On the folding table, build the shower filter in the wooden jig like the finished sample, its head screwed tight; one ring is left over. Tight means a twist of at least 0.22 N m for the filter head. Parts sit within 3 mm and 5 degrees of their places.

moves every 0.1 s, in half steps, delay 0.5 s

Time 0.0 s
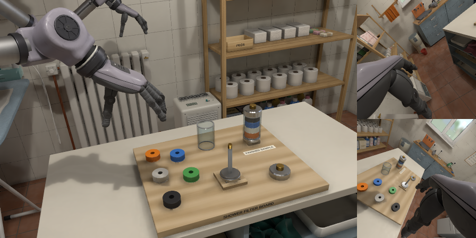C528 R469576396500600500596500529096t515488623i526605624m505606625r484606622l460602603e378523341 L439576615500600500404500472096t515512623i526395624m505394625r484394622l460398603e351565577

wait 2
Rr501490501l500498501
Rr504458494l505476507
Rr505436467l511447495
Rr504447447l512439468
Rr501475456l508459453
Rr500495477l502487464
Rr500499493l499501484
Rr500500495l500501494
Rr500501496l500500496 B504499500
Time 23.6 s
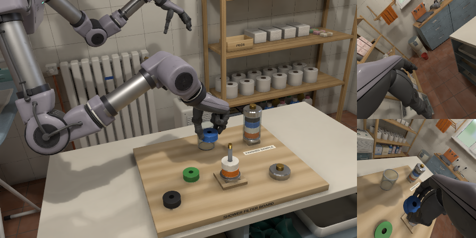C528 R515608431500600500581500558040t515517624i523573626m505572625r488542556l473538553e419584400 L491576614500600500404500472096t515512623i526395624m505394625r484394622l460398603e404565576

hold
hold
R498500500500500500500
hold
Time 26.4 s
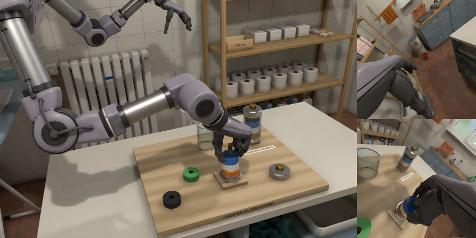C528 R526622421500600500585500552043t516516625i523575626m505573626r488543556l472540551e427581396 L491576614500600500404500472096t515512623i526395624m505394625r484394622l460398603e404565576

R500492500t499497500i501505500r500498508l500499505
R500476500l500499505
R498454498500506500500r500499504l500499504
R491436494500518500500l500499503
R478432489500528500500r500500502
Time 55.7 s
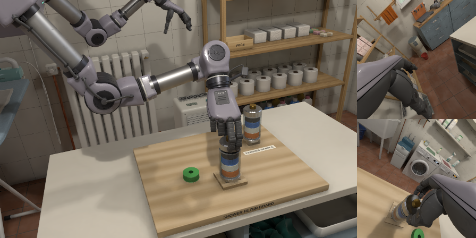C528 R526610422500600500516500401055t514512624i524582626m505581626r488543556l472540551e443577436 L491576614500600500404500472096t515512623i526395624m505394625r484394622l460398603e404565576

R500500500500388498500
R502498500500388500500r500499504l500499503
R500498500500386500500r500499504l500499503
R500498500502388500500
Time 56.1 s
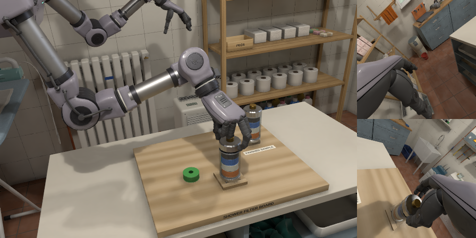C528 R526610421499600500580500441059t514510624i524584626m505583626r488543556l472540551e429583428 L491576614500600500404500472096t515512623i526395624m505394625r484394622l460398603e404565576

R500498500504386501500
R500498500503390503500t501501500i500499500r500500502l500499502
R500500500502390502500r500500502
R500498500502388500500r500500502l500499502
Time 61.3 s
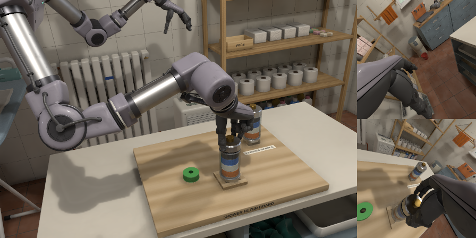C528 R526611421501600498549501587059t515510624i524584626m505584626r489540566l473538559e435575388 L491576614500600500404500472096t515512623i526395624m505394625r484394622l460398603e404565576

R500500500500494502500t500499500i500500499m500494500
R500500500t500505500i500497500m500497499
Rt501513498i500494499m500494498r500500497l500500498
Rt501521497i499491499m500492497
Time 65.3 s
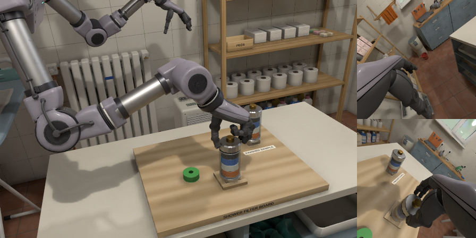C528 R526611421500600498590501543058t515510624i524583625m505583625r489540564l473538558e426582399 L491576614500600500404500472096t515512623i526395624m505394625r484394622l460398603e404565576

R500496502502406502500t500503500i500497500m500497500
R500496502502444502500t500505500i500495500m500495500
R498500500500478502500t500505500m500495500
R498500500t500499500i500499500m500495500
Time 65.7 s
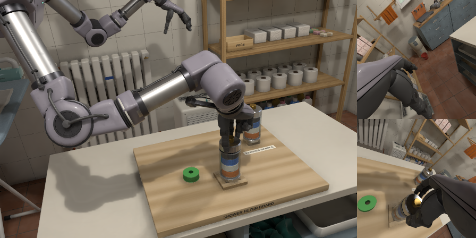C528 R526611421501600499530501595058t515510624i524583625m505583625r489540566l473538559e439573387 L491576614500600500404500472096t515512623i526395624m505394625r484394622l460398603e404565576

Rt500504500i500498500m500498499
Rt501511499i500495500m500495499r500500498l500500498
Rt501520497i499491499m500493498r500500497
R500500500500522500500t501520497i499490499m500491498l500500497
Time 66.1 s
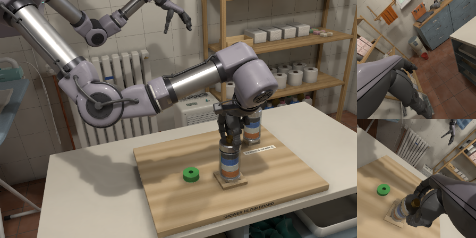C528 R526611422501600500476500597054t515512624i524581625m505580626r489540566l473538560e455567396 L491576614500600500404500472096t515512623i526395624m505394625r484394622l460398603e404565576

R500500498500564500500t501520497i499489499m500490498r500500497
R498500498500600500500r500500497l500500498
R498500500502612498500t502519497m500490498l500500498
R500500502502614498500t503519497r500500497l500500498
R500500500500616498500
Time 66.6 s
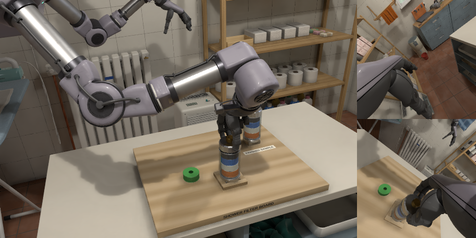C528 R526611422500600499475501597051t515513624i524581625m505579625r489540564l473538558e455567397 L491576614500600500404500472096t515512623i526395624m505394625r484394622l460398603e404565576

R500500500500616498500r500501497l500501498
R500500502501618496500
R500500502500618498500
R500500502498616498500t503520497r500501499l500501498
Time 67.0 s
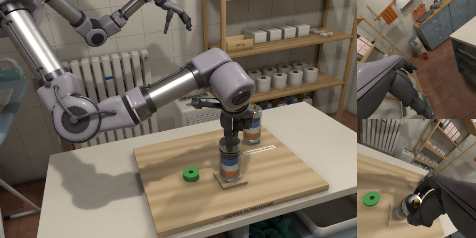C528 R526611421500600499534501594050t514514624i523580625m505579625r489540561l473538556e441572388 L491576614500600500404500472096t515512623i526395624m505394625r484394622l460398603e404565576

R500500500498614498500
R500500502498616500500
R500500502498616500500r500501499l500501499
R502500502498616500500
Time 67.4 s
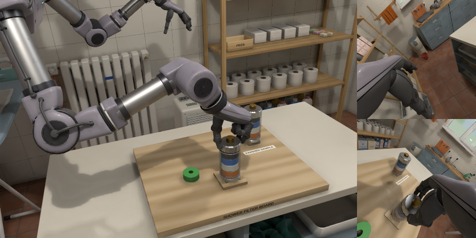C528 R526611421500600500593500538050t514514624i523580625m505578625r488541557l473538553e427581397 L491576614500600500404500472096t515512623i526395624m505394625r484394622l460398603e404565576

R502500502498616500500
R502498502498614500500
R500498502498594502500t502511499i499494499m500495499
R502498500498552502500t500501500i500499500m500499500
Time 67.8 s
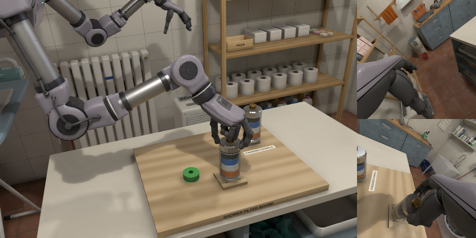C528 R525611421500600501590501457050t515514624i523580626m505578625r488542557l472539552e425585421 L491576614500600500404500472096t515512623i526395624m505394625r484394622l460398603e404565576

R500498500498516502500t500499500i500501500m500501500
R500500500498494500500
R500500500500468500500t501500500i500501500m500501500
R502500500500430500500t500499500i500501500m500501500
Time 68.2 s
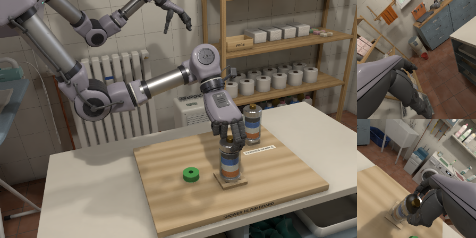C528 R525611421501600501529501404050t514514624i523580626m505578625r488543556l472540551e438579434 L491576614500600500404500472096t515512623i526395624m505394625r484394622l460398603e404565576

R500500498500400500500t500497500i500503500m500502500
R498502498498390500500i500502500m500502500
R500500498498388500500
R500500500500390500500t501500500m500502500r500499503l500499502
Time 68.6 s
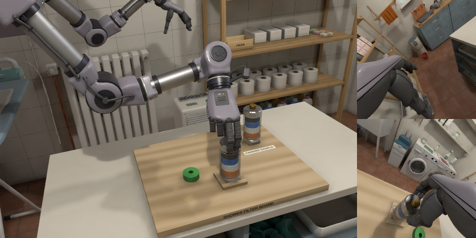C528 R525611421500600500507500400054t514512624i524581626m505580626r488543556l472540551e443576436 L491576614500600500404500472096t515512623i526395624m505394625r484394622l460398603e404565576

R500498500500388500500t500501500m500501500r500498506l501498505
R500500500500386500500t500501500r500497507l501497506
R502498500502386500500t500501500r500499506l500498505
R500498500502388500500r500500504l500500504
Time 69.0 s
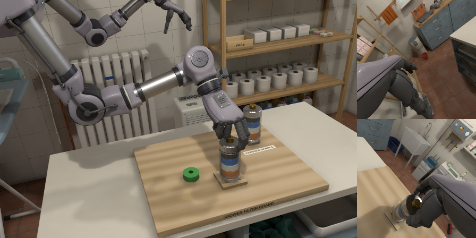C528 R525611421500600500566500425058t514510624i524584626m505582626r488543556l472540551e431583430 L491576614500600500404500472096t515512623i526395624m505394625r484394622l460398603e404565576

R500498500502388500500r500500503
R500500500502388500500
R502498500503388503500l500500501
R500498500503388503500
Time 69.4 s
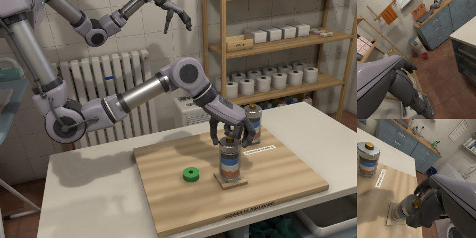C528 R526611421500600498600500495059t515510624i524584626m505584626r489541561l473538555e424584411 L491576614500600500404500472096t515512623i526395624m505394625r484394622l460398603e404565576

R500498500502388502500
R500498498502386502500
R502496500502406502500t500503500i500497500m500496500
R500496502502444502500t500505500i500495500m500495500
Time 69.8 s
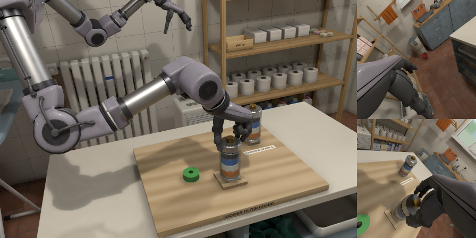C528 R526611422501600498573501569059t515510624i524584626m505584626r489540565l473538559e431577390 L491576614500600500404500472096t515512623i526395624m505394625r484394622l460398603e404565576

R498500502500478502500t500505500m500495500
R498500500500494502500t501500500i500499500m500494500
R500500500t501506500i500498500m500497499
Rt501513499i500494499m500494498r500500498l500500498
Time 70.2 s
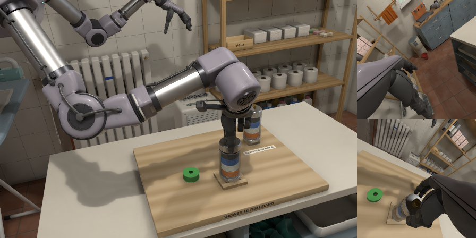C528 R526611421501600499501501600059t515510624i524584626m505584626r489540566l473538560e449570392 L491576614500600500404500472096t515512623i526395624m505394625r484394622l460398603e404565576

Rt501521497i499491499m500492497r500500497
Rm500491498l500500497
R500500500500522500500t501520497i499490499m500490498r500500497
R500500500500564500500r500500497l500500498
